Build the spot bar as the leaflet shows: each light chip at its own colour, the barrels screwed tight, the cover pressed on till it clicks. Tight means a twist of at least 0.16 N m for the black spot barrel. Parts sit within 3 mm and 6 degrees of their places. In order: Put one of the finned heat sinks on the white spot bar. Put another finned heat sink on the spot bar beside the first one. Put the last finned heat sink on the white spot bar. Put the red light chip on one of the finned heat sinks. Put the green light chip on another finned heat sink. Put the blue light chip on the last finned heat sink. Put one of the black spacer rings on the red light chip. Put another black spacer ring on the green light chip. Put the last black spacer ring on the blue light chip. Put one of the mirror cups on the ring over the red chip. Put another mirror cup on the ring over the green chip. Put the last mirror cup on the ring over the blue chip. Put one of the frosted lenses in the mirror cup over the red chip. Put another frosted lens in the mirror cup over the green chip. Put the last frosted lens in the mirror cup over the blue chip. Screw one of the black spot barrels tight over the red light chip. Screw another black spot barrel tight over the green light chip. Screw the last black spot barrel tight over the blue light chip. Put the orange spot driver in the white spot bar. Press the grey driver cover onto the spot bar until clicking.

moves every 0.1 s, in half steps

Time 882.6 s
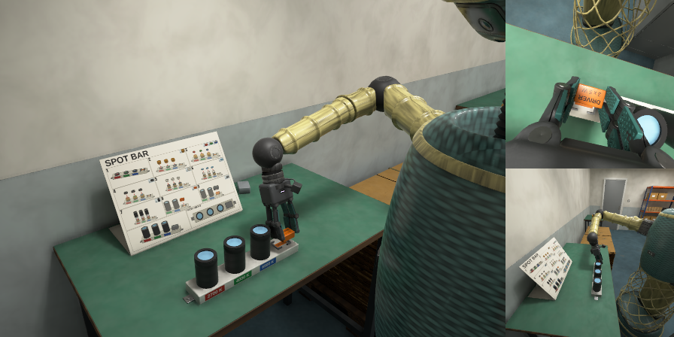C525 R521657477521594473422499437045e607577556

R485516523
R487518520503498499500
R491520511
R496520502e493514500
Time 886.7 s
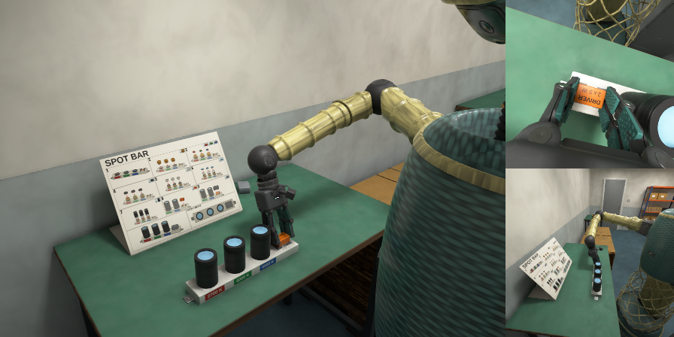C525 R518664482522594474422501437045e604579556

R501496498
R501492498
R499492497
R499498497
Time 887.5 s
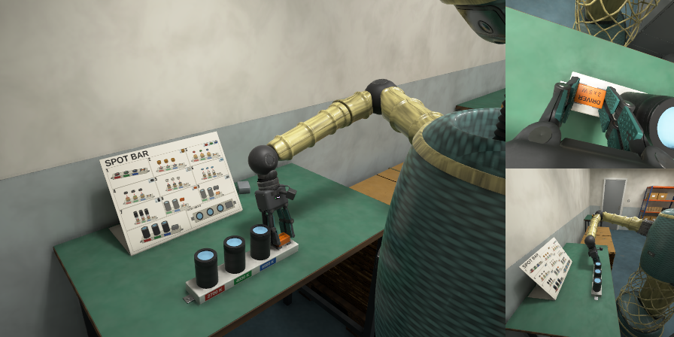C525 R518664482522594474422500437045e605579556

R499514497
hold
R500514500
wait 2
R501504498
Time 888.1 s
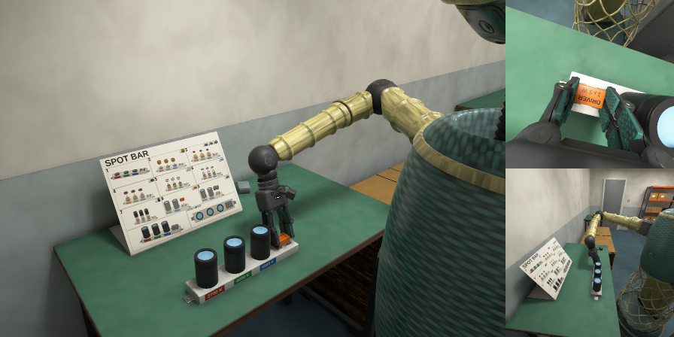C525 R518664482522594473423499437045e605579556

R501496498
R501492498
R502494501
hold
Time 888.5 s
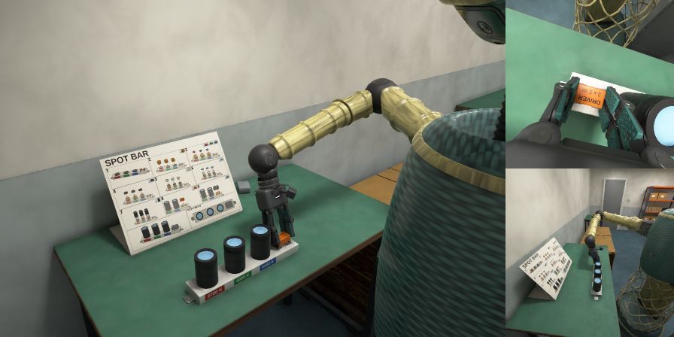C525 R518663482522594474422500437045e605578556

R500504500
R498508499e497510501
R499510497
R501510498
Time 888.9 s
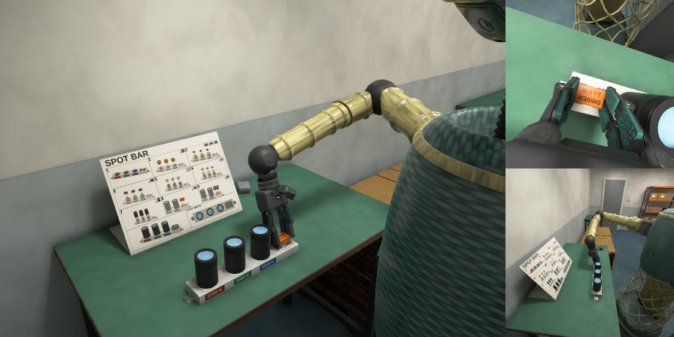C525 R518664482522594474422501437045e605579556

R501514498
hold
hold
R501504498
R501496498
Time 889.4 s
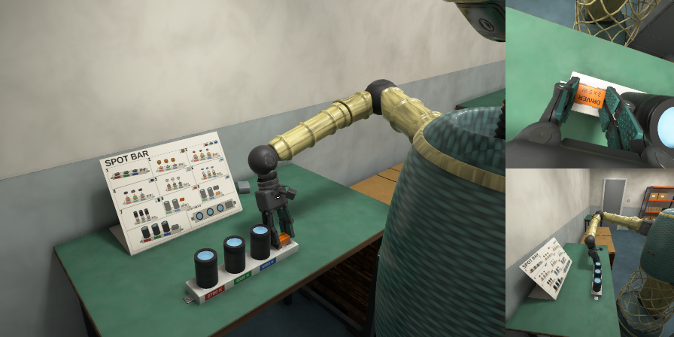C525 R518664482522594474422501437045e605579556

R501492498
hold
R499498497
R499502497
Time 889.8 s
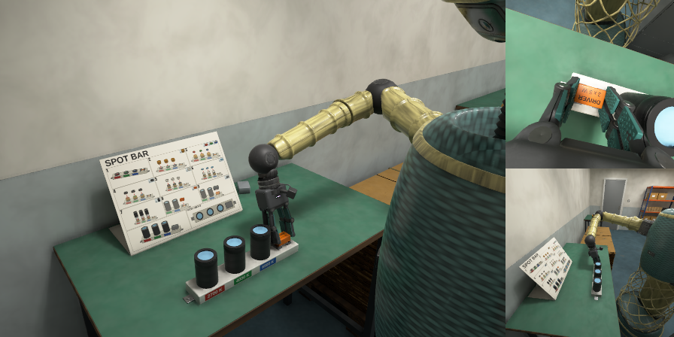C525 R518663482522594474422500437045e605579556

R500508500
R500510500
R498510499
R498514499
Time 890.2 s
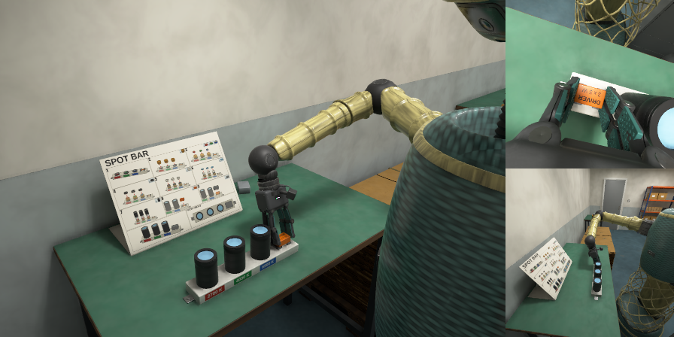C525 R518664482522594474422500437045e605579556

hold
hold
R501504498
R501496498
R499492497
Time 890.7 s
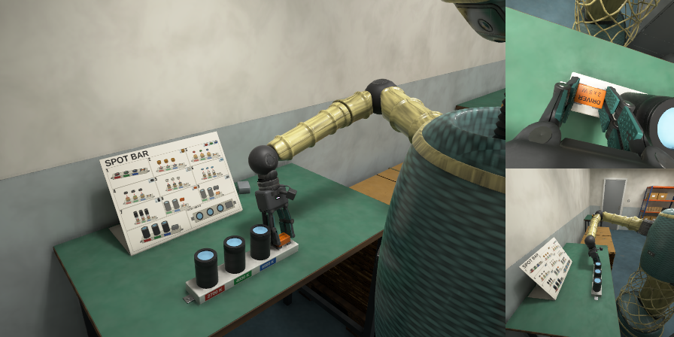C525 R518664482522594473422500437045e605579556

hold
R499498497
R498504499
R500508500
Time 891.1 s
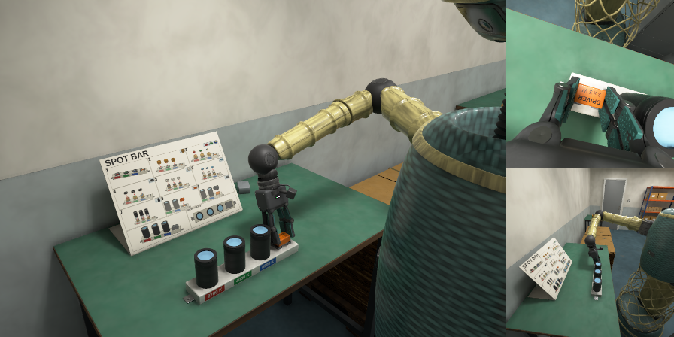C525 R518663481522594474422500437045e605578556

R500510500e503512502
R501510498
R501514498
hold
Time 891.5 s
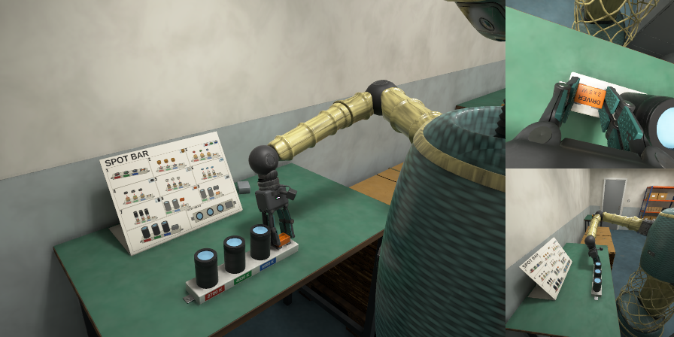C525 R518664481521594473422499437045e605580556

hold
R501504498
R500496500
R500492500505500503500
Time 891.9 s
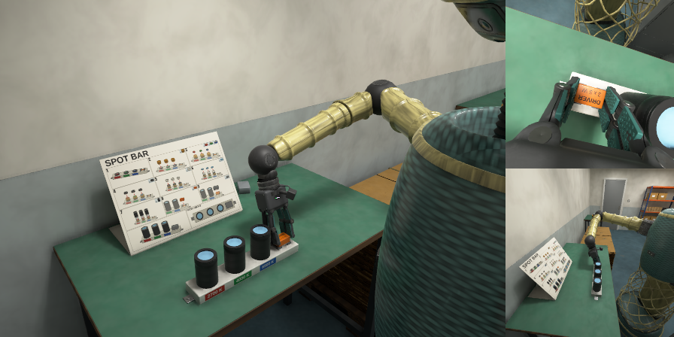C525 R518664482521594474422500437045e605579556

R500490500509500508500
R500494500509500508500
R498498499507500504500
hold
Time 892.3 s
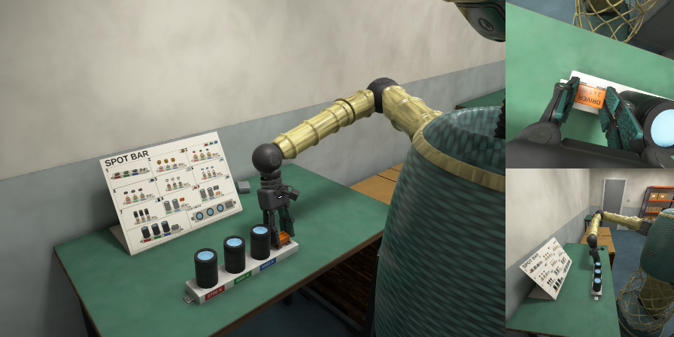C525 R518663482517596479422500437045e606578556

R500500500502500501500
hold
hold
R498502499
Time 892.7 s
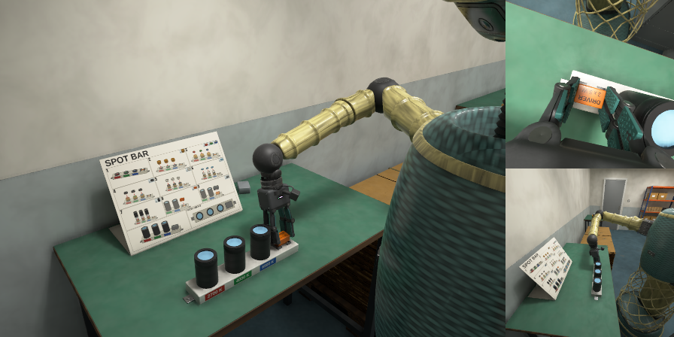C525 R518663482516597480422500437045e606578556

R499506497
R501506498
R500506500
R500506500
